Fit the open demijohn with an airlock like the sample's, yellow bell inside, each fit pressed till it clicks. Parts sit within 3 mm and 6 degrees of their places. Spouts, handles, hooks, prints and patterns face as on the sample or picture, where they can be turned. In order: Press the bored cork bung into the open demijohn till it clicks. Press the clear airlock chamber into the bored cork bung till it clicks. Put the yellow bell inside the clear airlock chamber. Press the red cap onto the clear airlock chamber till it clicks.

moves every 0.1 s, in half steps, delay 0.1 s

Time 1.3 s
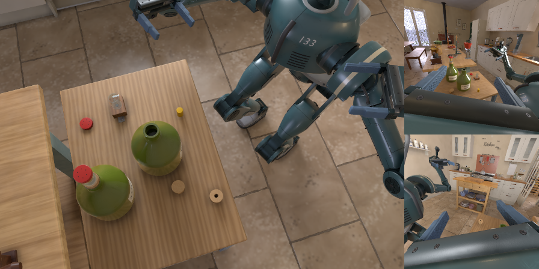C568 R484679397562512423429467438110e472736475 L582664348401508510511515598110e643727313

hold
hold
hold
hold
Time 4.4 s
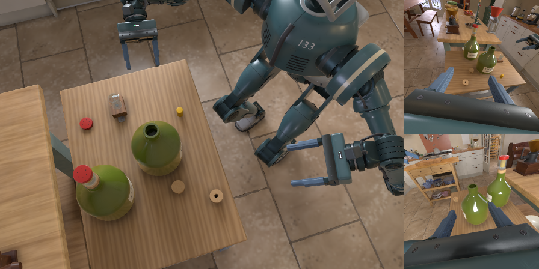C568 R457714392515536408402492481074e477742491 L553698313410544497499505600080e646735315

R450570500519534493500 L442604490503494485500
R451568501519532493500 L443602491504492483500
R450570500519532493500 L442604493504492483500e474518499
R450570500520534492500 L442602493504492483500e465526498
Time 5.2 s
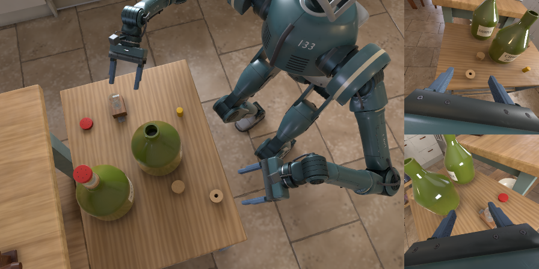C568 R436743392479560423404501528074e478742495 L529742310423564493492502600080e637745316

R457560503516530494500 L451592494504494483500
R466548504514524497500 L460574495503494488500
R477532502511516498500 L471552497501496491500
R490516501506508499500 L487524498
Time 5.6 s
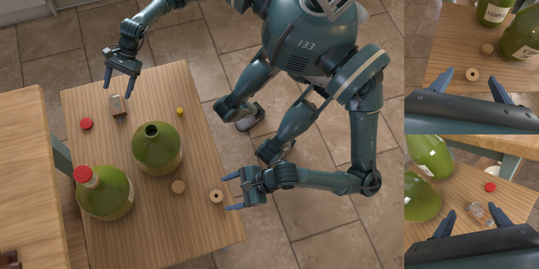C568 R428754392467569436411500546074e477744490 L520759309431571491488500599080e626751318

hold
L500500500
hold
L500500500
hold
R499500502
R501500503
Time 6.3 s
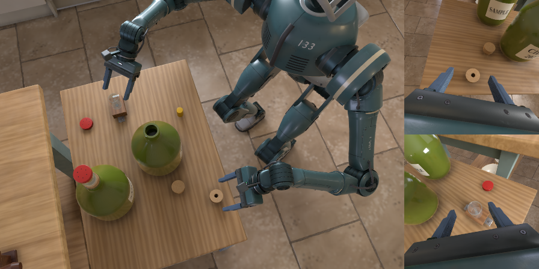C568 R427755392466570438412500548074e477744489 L518761309431572491487500599080e624752318

hold
hold
hold
R491510492 L492510502500500500477
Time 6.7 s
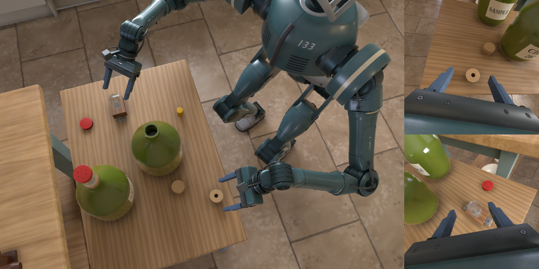C568 R427755392466570438412500548074e477744489 L518761308431572491487500599080e624752318

R483520486500502500477 L483522503
R482530483 L474536507
R486534486 L473542508
R490538486 L478544507
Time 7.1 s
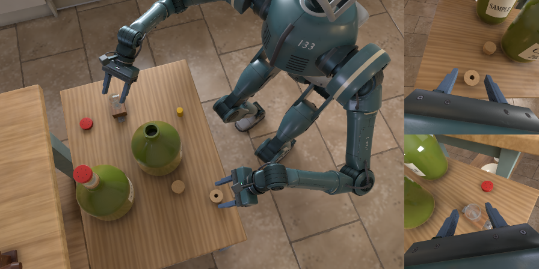C568 R424759390465570438413500548057e477746487 L515766309431572491487500599057e622754319

R493540488 L486542503
R496536492 L494536501
R497532493 L499530502
R498518496 L500516500
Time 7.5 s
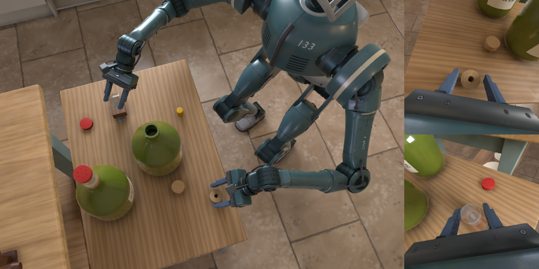C568 R423767388466570438413500548051e478749484 L512775310431572491487500599057e621757322

hold
hold
R500500500498500499477 L500500500500498500475
hold
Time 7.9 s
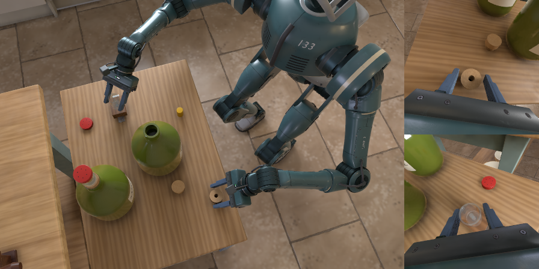C568 R423769387465570438413500548051e479749484 L512776310431572491487500599057e621758323

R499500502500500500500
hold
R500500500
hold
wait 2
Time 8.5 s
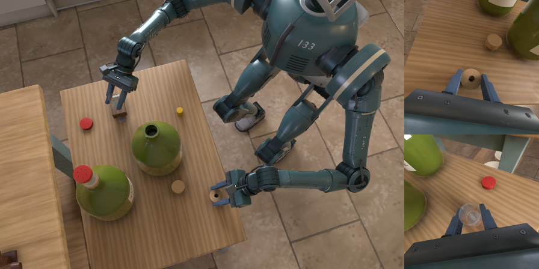C568 R423769387466570438413500548037e479749484 L512776310431572491486500599042e621758323

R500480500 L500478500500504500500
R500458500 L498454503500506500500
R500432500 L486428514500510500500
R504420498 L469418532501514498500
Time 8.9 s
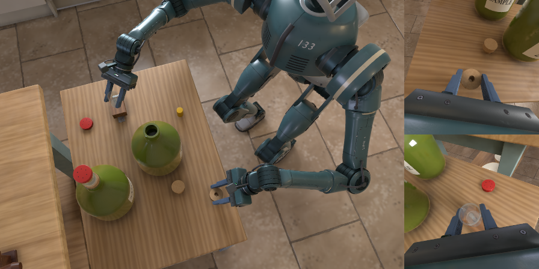C568 R423763387466570438413500548037e478748484 L512770311431572492489500599042e620756321

R518414495500496500500 L450416549501520498500
R534418492500492500500e484480484 L441422559500524500500
R555428486500482500500 L440422561502522501500
R571436480501474498500 L442418558502518501500
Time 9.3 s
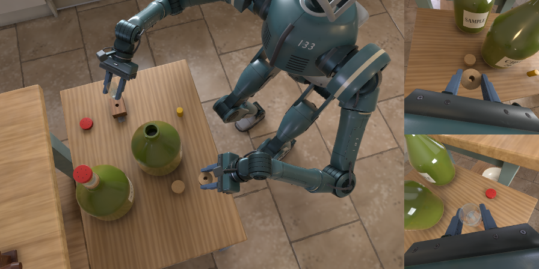C568 R428746386468570436411500545037e474743482 L501753321431573503504500600042e606751317

R577432479500472500500 L444412554500516500500e410462502
R577424479498474499500 L446410555500514500500
R574422480498480499500 L447412554500510500500
R573418481500482500500 L448412552499510502500
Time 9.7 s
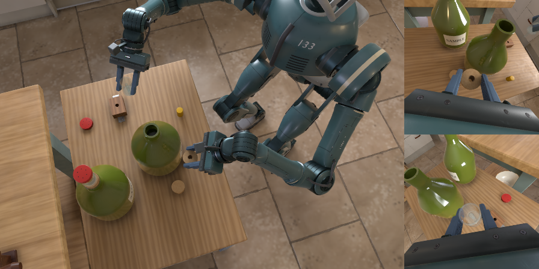C568 R443731382480570431404500528037e471739478 L490735332432573510515500599042e587743317

R570418482500484500500 L450414549501510503500
R570416482501484498500 L453418545502508501500
R567418482501486498500 L464434536500506500500
R561424485500488500500 L475454527500506500500
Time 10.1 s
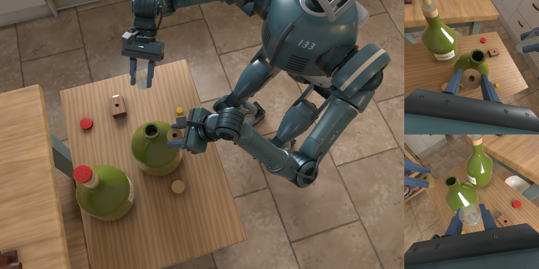C568 R458714378489571430401500516037e467732469 L480717342433572515521500598042e571730320

R549440487500492500500 L487476513
R533460491500494500500
R516480494
hold
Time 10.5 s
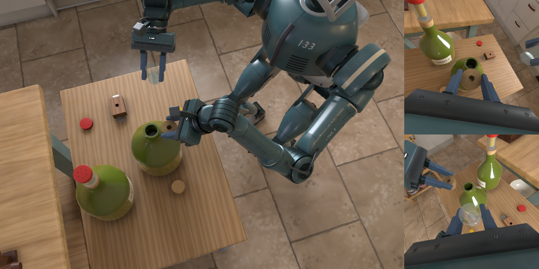C568 R467703376492571430401500511037e464724461 L477713345433572516523500597042e567725322

R500500500
hold
L497502501
L477504506
L454508510
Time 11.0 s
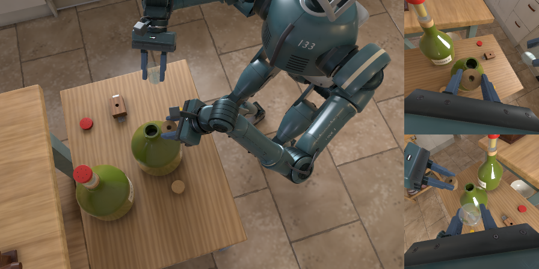C568 R468703376492570429401500511037e464723460 L477713345433572516523500597042e567725322

L446508512
L449506511e468488527
L461506508e476494522
L472510505
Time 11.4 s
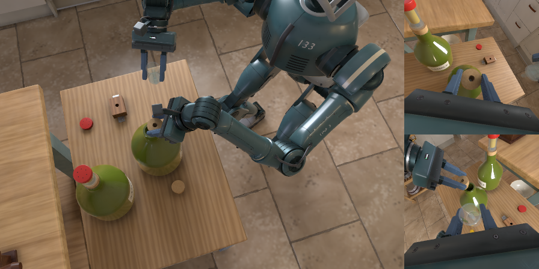C568 R468703376492570429401500511037e464723460 L466715347433572516523500597042e561722326

L484512502
L492512502
L497518501
L500524500
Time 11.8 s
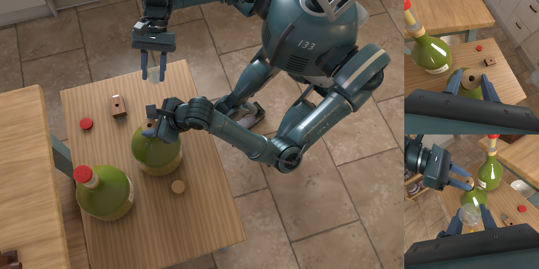C568 R468703376492570429401500511037e464723460 L463717348433572516523500597042e559722328

L501518498
L500506500
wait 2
L500510500
L499522502
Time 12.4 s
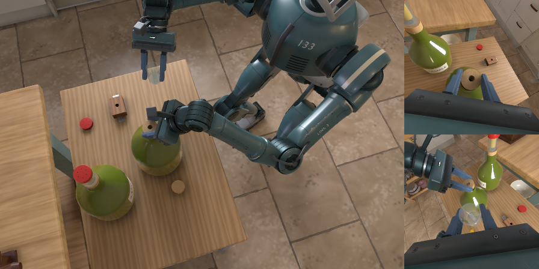C568 R468703376492570429401500511037e464723460 L463720348433572516523500597042e560724328

L497528501
L494532501
L492542502
L490550501
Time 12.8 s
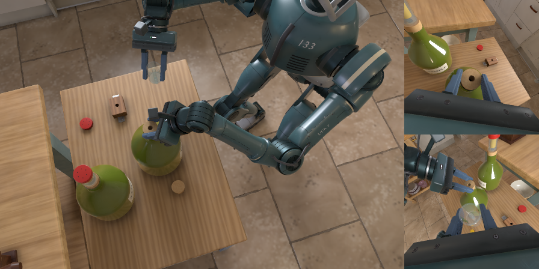C568 R468702376492570429401500511037e464723460 L463722348431571516523500597042e561726328

L490552501
L489556502
hold
hold
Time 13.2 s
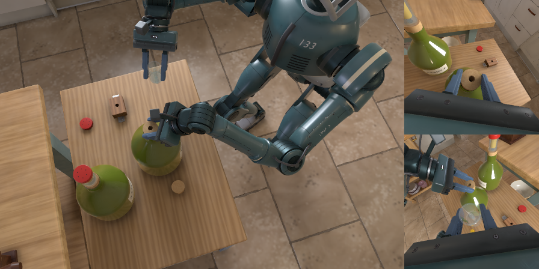C568 R468702376492570429401500511037e464724460 L463722348429569516523500597041e561727328

L493536500
L497518501
L500506500
L500498500
L502496501
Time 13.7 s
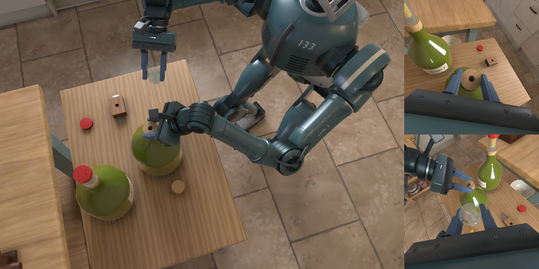C568 R468703376492570429401500511037e464724460 L463722348431571516522500597041e561727328

hold
hold
hold
L502496501501502498516
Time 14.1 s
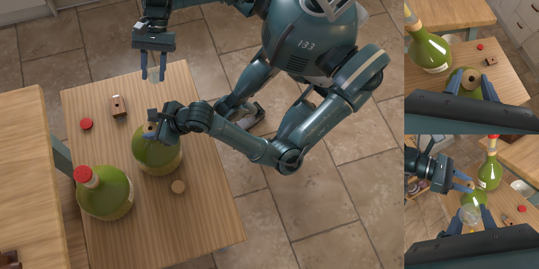C568 R467703376492570429401500511037e464723460 L463722348432572516522500597041e560726328

hold
hold
hold
L509500497498500499503
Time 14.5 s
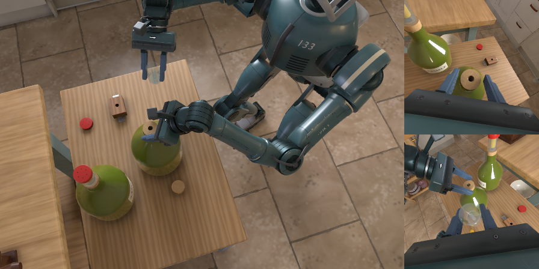C568 R468703376492570429401500511037e464723460 L463722348432572516523500597057e560725328

L526494493500502500500e510510492
L548490496500506500500
L569488508500512500500
L571498534500514500500
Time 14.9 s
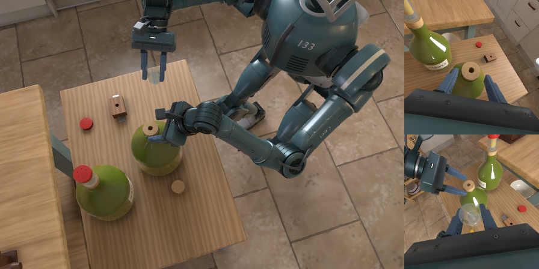C568 R467703376492570429401500511037e464724460 L470720347433572518526500597060e563727326

L554518567500516500500
L531540586500516500500
L519558590500516500500
L514572577500516500500e509556526
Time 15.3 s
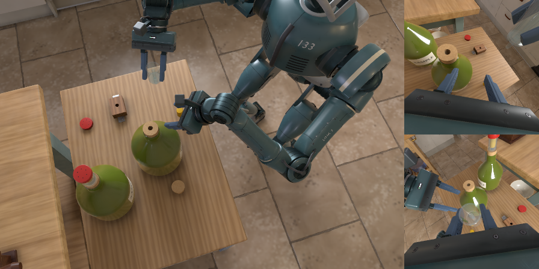C568 R467703376492570429401500511037e464724460 L480725361435572525536500593060e568733324

L511582570502516501500
R499500487 L509586562502512501500
R498500467 L508590556500510500500
R494500441 L508590549500510500500
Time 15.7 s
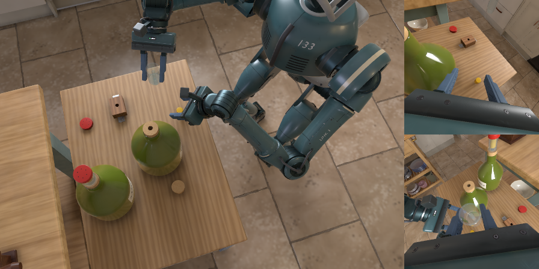C568 R467703374493570429401500511037e464723459 L483741375437571532545500589060e571745329

R492500415 L507588543500510500500
R491502412 L507576536500508500500
R495502429 L505558528500506500500
R496500456497500501500 L503536517
